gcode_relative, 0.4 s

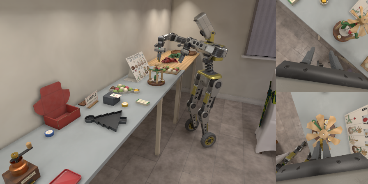R 565 -125 275, 16 14 -98, 67 -74 0, 7. L 456 128 302, 36 -11 -93, -30 -96 0, 48. Base. Camera 1428 1683 774, -30 -86 -41, -94 33 -1

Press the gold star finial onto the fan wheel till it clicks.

T1 G91 G1 X22.7 Y8.6 Z-12.4 A0.0 B0.0 C0.0 S0.0
